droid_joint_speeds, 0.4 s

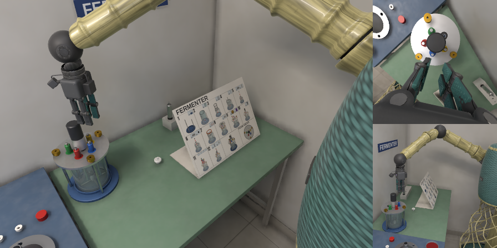R joints 117 8 46 76 -51 -64 28, 861 35 327, 0 0 -100, 34 -94 1, 30. Torso joints 749. Base. Camera 208 408 784, 46 -66 -59, -83 -56 -2

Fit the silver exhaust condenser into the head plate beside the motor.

[0.06, 0.24, -0.12, 0.14, -0.03, 0.05, 0.10, 0.69, 0.004, 0.000, 0.000, 0.000]
